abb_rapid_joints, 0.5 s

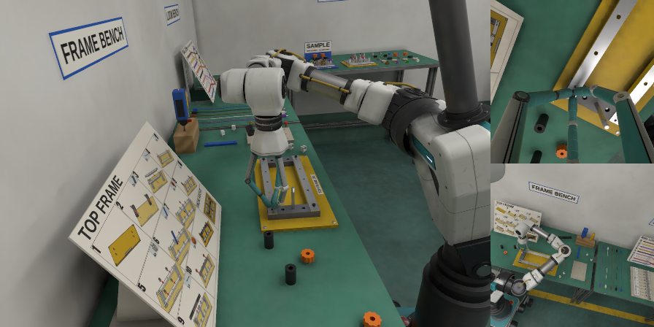R joints 124 33 -88 113 -74 95 74, 471 -36 39, 0 0 -100, -99 -11 0, 4, tips 0 -7 199, 8 5 199, -8 5 199. Torso joints 129. Base. Camera 444 651 510, 11 -88 -46, -99 -9 -7
MoveAbsJ [124.3,33.4,-87.9,112.8,-74.1,95.0,73.7], vmax, fine, tool0;
g_MoveTo 4.0;
Set_thumb [0.0,-6.5,199.2];
Set_index [8.0,4.9,199.3];
Set_middle [-7.6,5.3,199.2];
Set_torso [128.9];
Set_base [0.0,0.0,0.0];

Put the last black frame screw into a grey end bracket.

MoveAbsJ [124.1,33.3,-88.1,112.9,-74.4,94.8,73.8], vmax, fine, tool0;
g_MoveTo 0.0;
Set_thumb [0.0,-3.5,198.2];
Set_index [1.6,2.5,197.2];
Set_middle [-0.8,1.9,196.5];
Set_base [0.0,-0.1,0.0];
